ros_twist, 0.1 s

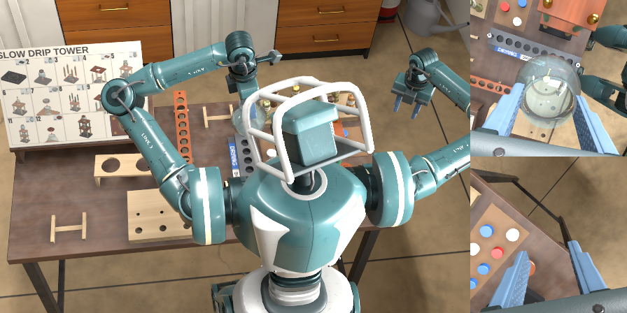R 439 -417 220, -1 0 -100, -58 -81 0, 44. L 327 74 436, 1 -15 -99, -100 -9 0, 55. Base. Camera -739 278 1708, 58 -9 -81, -12 -99 3

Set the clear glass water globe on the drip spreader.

right_twist: {linear: {x: 0.000, y: 0.000, z: 0.000}, angular: {x: 0.00, y: 0.00, z: 0.00}}
right_gripper: {position: 0.044}
left_twist: {linear: {x: -0.029, y: -0.231, z: 0.051}, angular: {x: 0.00, y: 0.00, z: 0.00}}
left_gripper: {position: 0.045}
cmd_vel: {linear: {x: 0.000, y: 0.000}, angular: {z: 0.00}}
